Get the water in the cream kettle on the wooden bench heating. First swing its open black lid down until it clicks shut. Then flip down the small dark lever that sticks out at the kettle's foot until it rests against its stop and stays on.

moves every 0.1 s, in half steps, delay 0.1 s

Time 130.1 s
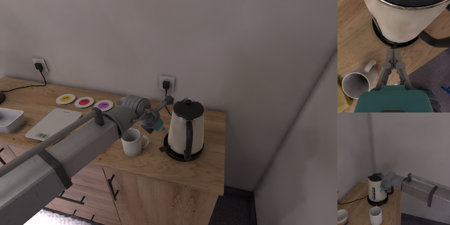C540 R500634381542583536566500425000e464593343

R500554500e500544500
R500552500e500544500
R500552500e500544500
R500554500e502544500
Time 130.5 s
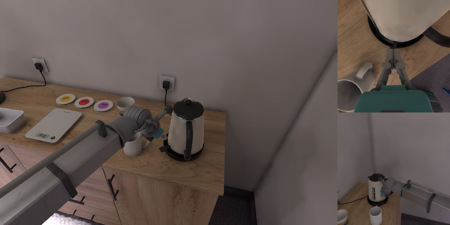C540 R500645381542583537566500425000e464603343

R500552500e500544500
R500546500e498544498
R498536500e496540496
R500520500e498522498
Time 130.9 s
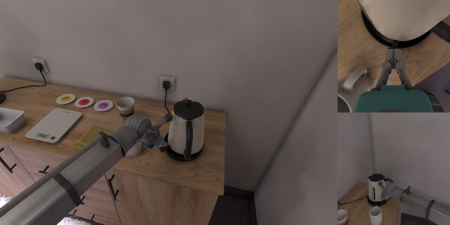C540 R499653381543582537566500425000e463613343

R500506500
hold
hold
R500500500
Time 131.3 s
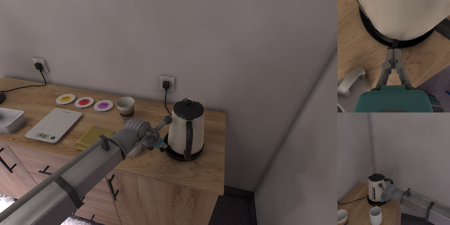C540 R499653381543582537566500425000e463613343

hold
R500502500498500502500
R498510502494500508500
R498516502489500513500
R498516502487500515500
R498514500487500513500
